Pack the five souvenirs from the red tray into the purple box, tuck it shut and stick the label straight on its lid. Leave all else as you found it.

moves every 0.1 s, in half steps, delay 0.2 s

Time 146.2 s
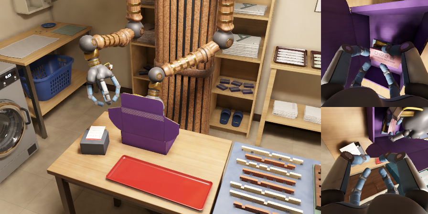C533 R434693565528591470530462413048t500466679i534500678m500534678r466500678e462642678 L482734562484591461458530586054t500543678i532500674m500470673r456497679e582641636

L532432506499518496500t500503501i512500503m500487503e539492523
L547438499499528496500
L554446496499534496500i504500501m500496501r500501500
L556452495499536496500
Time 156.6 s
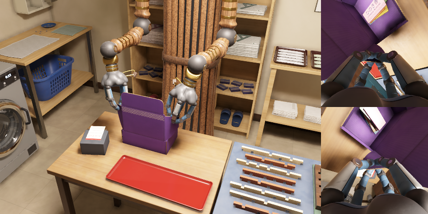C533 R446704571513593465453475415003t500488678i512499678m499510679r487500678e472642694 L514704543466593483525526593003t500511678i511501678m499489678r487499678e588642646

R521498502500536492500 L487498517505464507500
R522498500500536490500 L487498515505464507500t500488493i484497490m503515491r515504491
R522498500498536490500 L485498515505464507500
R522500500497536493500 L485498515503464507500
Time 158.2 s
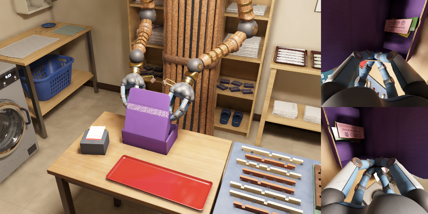C533 R460712581491566425410462477003t500488679i512499678m499511679r487501678e478637732 L512713560455566440451538579003t500511678i512501678m499489678r487499678e620636665

R501508506
R502504502498496500500 L498500502
Rt499512493i484507490r517495490
hold
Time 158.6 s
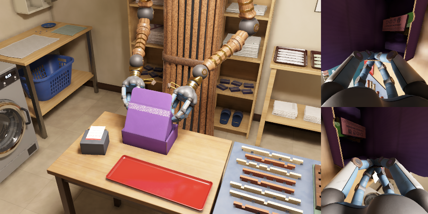C533 R460715583493557418414454476003t500488679i512499679m499511679r487501678e475636737 L513716562448557436456546577004t500512678i512501678m499488678r487499678e622635669

L498500502498502500500t500486491m507514492r514507491
hold
hold
Ri483508489m504484490r517494489
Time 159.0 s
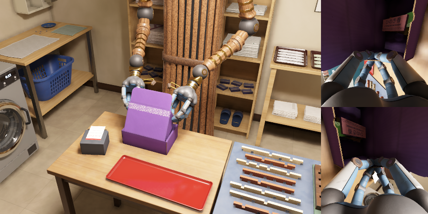C533 R460715583493557418415454475003t500488679i512499679m499511679r487501678e475636737 L513716562448557436456546577004t500511678i512501678m499488678r487499678e622635670

L498498500t500489493i488496493m504510494r511504494
Lt500496498i496498498m502504498r504502498
Lt500501500i501500500m500499500r499500500
Rt499512492r517493490 Lt500502500i501500500m500499500
Lt500502500i502500500m500498500r498500500
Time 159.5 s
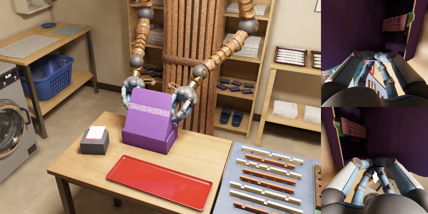C533 R460715583493557418415454475003t500488678i512499679m499511679r487501678e475636737 L513716562448557436456546577005t500512678i512501679m498488678r486499678e622635670

Lt500502500i502500500m501498500r498500500
Lt500506500i507500500m501494500r494501500
Lt500512500i512500500m502486500r486501500
Lt500516500i517499500m503478500r478502500
Rt499512493i483509489m504484491r517492490 Lt500518501i519499501m502475500r472502500
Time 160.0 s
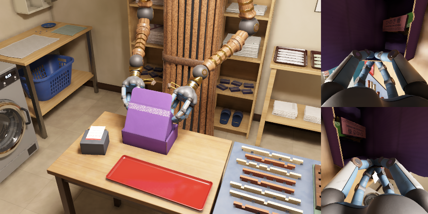C533 R460715583493557418415454475003t500488678i512499679m499511679r487501678e475636737 L513716562448557436456546577014t500517678i517501678m498483678r482498678e622635669

Lt500514501i516499501m501484501r484501501
Lt500509500m500493501r495500501
Lm500500501r503500501
hold
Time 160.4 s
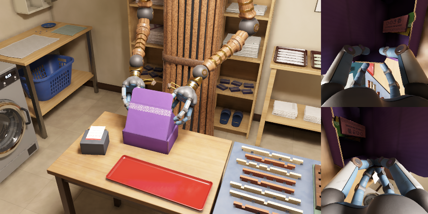C533 R460716583494557418415454475003t500488678i512499679m500511679r487501678e474636737 L513716562447557436456546577055t500536679i535500679m500461678r458500678e622635669

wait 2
Rt499512493i483510489r516491490
Li501500499
L501496506
L509482523
L516464542502500500500e538482519
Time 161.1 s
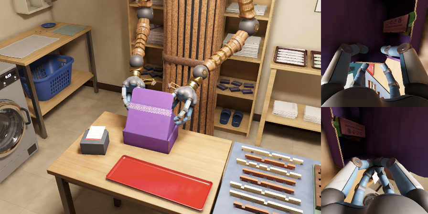C533 R461716583494557418415454475003t500488678i512499679m500511679r488501678e474636737 L513716562447557436456546577059t500539679i539500679m500461679r460500679e622635670

L522446549509498492500i500500501e553476510
L521432545517496484500
L518426539523494481500
L513428534524494479500
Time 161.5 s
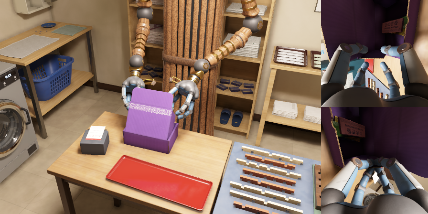C533 R461716583494556418415454475003t500488678i512499679m500511679r488501678e474636736 L517707570451562439457544579059t500539679i540500679m500461679r460500679e632630672

L504430530526494477500
L495432525528494476500e464522472
L479438518528494476500e435534462
L463444509526494477500e405542451
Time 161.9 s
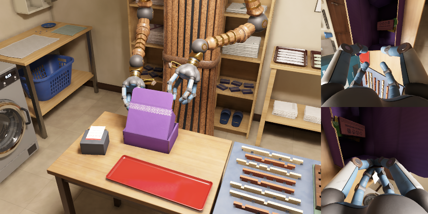C533 R461716583494556418415454475003t500488678i512499679m500511679r488501678e474636736 L520694577462577448460537584059t500539679i539500679m500461679r460500679e633630670

L445454501524494477500e382544439
L432464495524494479500
L427480490523494481500
L428496486519494484500
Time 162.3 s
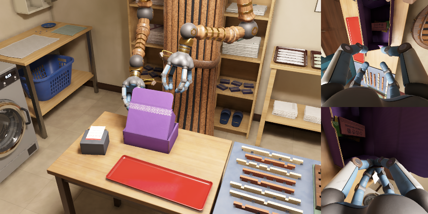C533 R461716583494557418415454475003t500488678i512499679m500511679r488501678e474636736 L514682580478590463461527588059t500539679i539500679m500461679r460500679e616638660

L442514485514496489500
Rt499512492i482510488m503485491r516490490 L463528487509498494500
L482526491506500497500
L495512497
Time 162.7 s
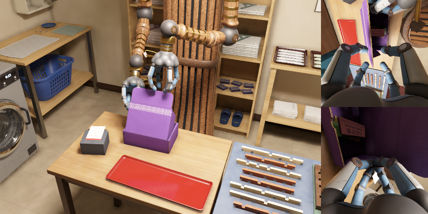C533 R460716583494557418415454475003t500488678i512499679m500511679r488501678e474636737 L499682577489596475461519590059t500539679i539500679m500461679r460500679e590642651

hold
L502500502
hold
hold
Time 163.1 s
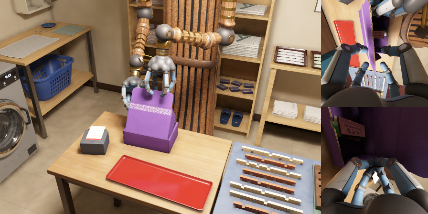C533 R460716583494557418415454475003t500488678i512499678m500511679r488501678e474636737 L497686576491597478461517590059t500539679i539500679m500461679r460500679e586642649

Rt499511494i483507489m503486493r515493491 Li499500500
Rt500506497i492504495m501493497r507496496 Lt500495500i494500500m500505500r505500500
Rt500499500i500501500m500500499r499500500
Ri501500500m500501500 Li494500500m500505500
Rt500498500i502501500m500502500r498500500 Lt500499500i498500499m500501500r501500500
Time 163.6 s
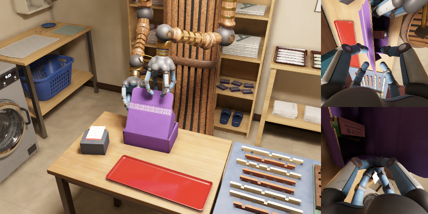C533 R460716583494556418415454475004t500488678i513498679m500511679r487501678e474636737 L497686576491597478461517590055t500537679i537500679m500463679r462500679e586642649

Rm500502500r498500500 Lt500496499i493500497m500506498r506500498
Rt500497499i503501499m500503499r497500499 Lt500498500i499500500m500502500r502500500
Rt500490500i510501499m500512499r490499500 Lt500497499i495500498m500505498r504500498
Rt500485500i517501499m500517499r483499500 Lt500494497i490500496m500509496r509500496
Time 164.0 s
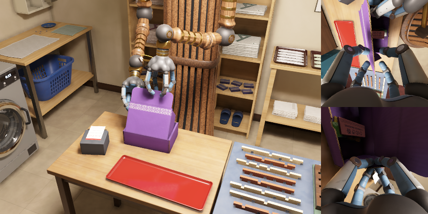C533 R460716583494557418415454475009t500485678i516499679m500514679r485501678e474636737 L497686576491597478461517590046t500533678i531500678m500467678r467500678e586642649

Rt500486501i516501501m500517501r484499502 Lt500491496i486500494m500514494r513500494
Ri510501501r490499501 Lt500494497i489500495m500510496r510500496
Rt500496500 Li495501498m500504499r504500499
R502498502 Lt500507504i514501506m500488506r489500506
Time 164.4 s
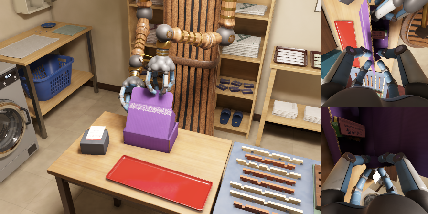C533 R460716583494557418415454475040t500470679i531500678m500530678r470500678e474636737 L496686576491597478461517590028t500526675i522499675m500478674r477500674e586642649

Rt500499500 Li517501507
Li517501506m500490504
Li511501503
hold
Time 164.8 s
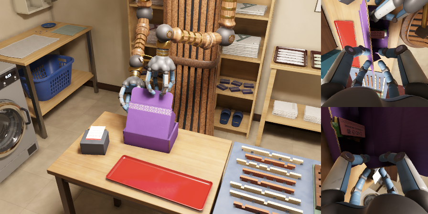C533 R460716583494556418415454475045t500468679i532500679m500532679r468500679e474636737 L497686576491597478461517590041t500531678i533500679m500470678r470500678e586642649

R505486517 Lt500501500i497500499
R512466540502500502500 Li493500498
R509452557513502504500e512478553
R497446560525502503500e510480543 Li495500499
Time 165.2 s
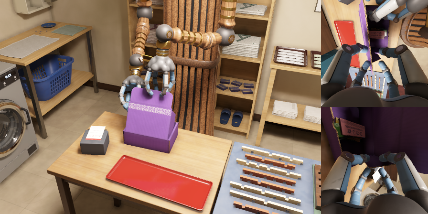C533 R461714586494557418415454474045t500468679i532500679m500533679r468500679e474635738 L496686576491597478461517590044t500532679i538500680m500468679r468500679e586642649

R486446554533502504500e511488526 Li496500499
R481448547536504505500e508496509 Li496500499
R479452539536504507500 Li496500498
R476456531538504507500 Li496501498
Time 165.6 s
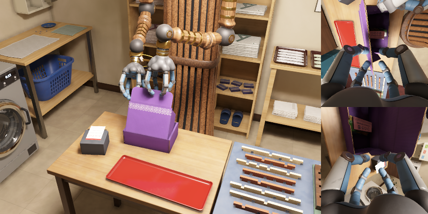C533 R460703599491571431416458467045t500468679i532500679m500533679r468500679e477631748 L497686576491597478461517590045t500532679i534500680m500468679r468500679e586642649

R470464512540504505500 Li496501498
R462474485539502501500
R456490453534502497500e477544374 Li497501499
R455506425528502497500e476540356
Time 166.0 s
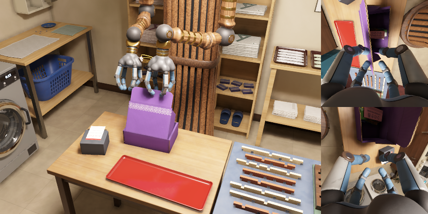C533 R452695603487589456416466457045t500468679i533500679m500533679r468500679e477635737 L497686576491597478461517590045t500532679i532500678m500468679r468500679e586642649

R458518410522500496500 L502504512500498500500i497501500
R459524406515500495500 L504512530500494500500
R463528405511500494500 L507522547500490500500
R469530406509498492500 L509530555500492500500i500502500
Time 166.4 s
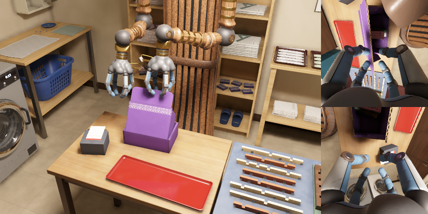C533 R442699586490595471415477453045t500468679i533500679m500533679r468500679e473642707 L497687578491597478459517590045t500532679i530499678m500468679r468500679e588642650

R474534407507498493500 L511536555502494500500
R480536406504500491500 L510542551i501502500
R490540404502500489500 L509544545504500499500i501502500
R502544406500498488500 L506546544i502502501
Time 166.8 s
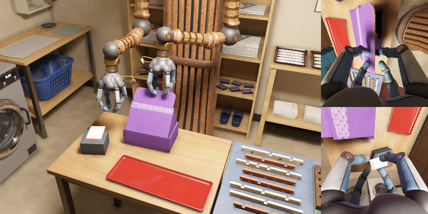C533 R437707565497597477414486451045t500468679i533500679m500533679r468500679e471641680 L499695589493597478454517587045t500532679i530499678m500468679r468500679e595642653

R518548413499498486500 L506550542i502503501
R534552422497496484500 L506552540504500499500
R554552432495496483500 L505552534
R571550447494498481500 L504556532504502499500i501502500e509498496
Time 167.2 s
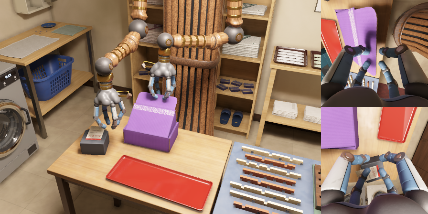C533 R440718545508597478414496449045t500468679i533500679m500533679r468500679e468635659 L500706598493598480454515588045t500532679i532500679m500468679r468500679e599641655

R582548462492496479500 L503558528
R588548473490496480500 L503558524502500500500
R591548476490498480500 L504558520502500500500
R593548478490496480500 L503558514
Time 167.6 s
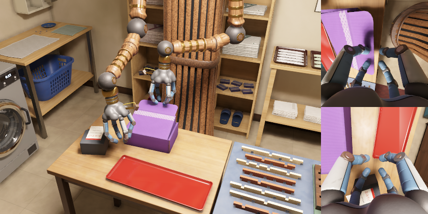C533 R457729535523594475416507447045t500468679i533500679m500533679r468500679e468630648 L500719604494598482455514588045t500532679i533500679m500468679r468500679e601641655

R588544483490496482500 L502556508502500500500
R579540489491498483500 L501552506
R559530501493498487500 L500546502502500502500i499501500
R534518518 L500538498
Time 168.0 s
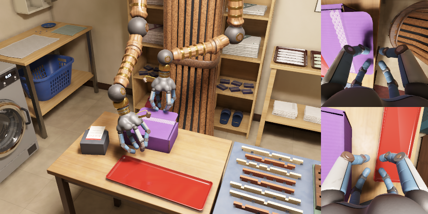C533 R474738530535589471418514444045t500468679i533500679m500533679r468500679e469627643 L501730605495598483455513588045t500532679i533501679m500468679r468500679e600641655

R514508522 L498534492
R505502515 L496532489i501499501
L500518502m501498501
L509498527i502498501
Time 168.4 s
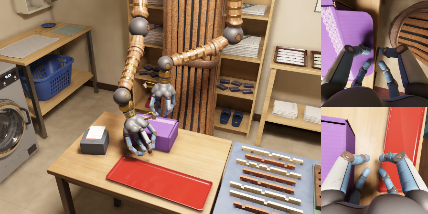C533 R481741532539587469419516443045t500468679i533500679m500533679r468500679e471627642 L500738604494598483455512588044t500532679i531502678m499469678r468500679e598642655

L518480550m501497502
L520464559498500500500i502499501
L519454553m500498501e542494504
L514446540496500501500
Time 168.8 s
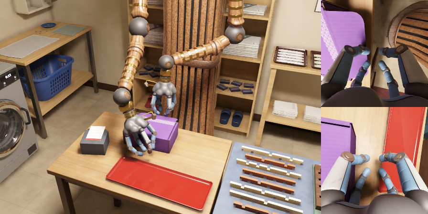C533 R481742532539587469419516443045t500468679i533500679m500533679r468500679e471628643 L503735612494598483455513588046t500532679i532500679m501467679r468500679e603641657

L507456523496500501500m499501500
L502476510i499500499m499501499
hold
hold
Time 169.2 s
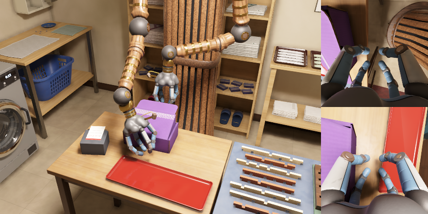C533 R481741533539587469419516443045t500468679i533500679m500533679r468500679e471628643 L505727618493598480455514588046t500532679i533500679m500467679r468500679e609640657

L500498502
hold
hold
hold
hold
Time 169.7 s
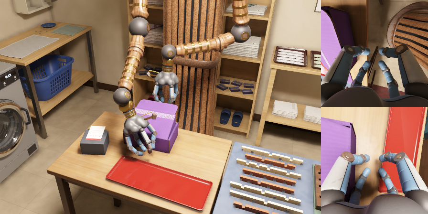C533 R481741533539587469419516443045t500468679i533500679m500533679r468500679e471628643 L505727618493598481455514588045t500532679i532500678m500468679r468500679e609640657

hold
L499500504
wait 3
R503498504 L497482486507500497500
L495470473515500495500
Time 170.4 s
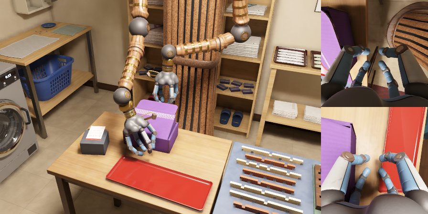C533 R481741533539587469419516443045t500468679i533500679m500533679r468500679e471628643 L505727618493598481455514588045t500532679i532500678m500468679r468500679e609640657

R503500504 L492482469513502495500
R502500502500502500500 L493504473507500497500
L491514473506500497500
L490516471506500499500m501500500
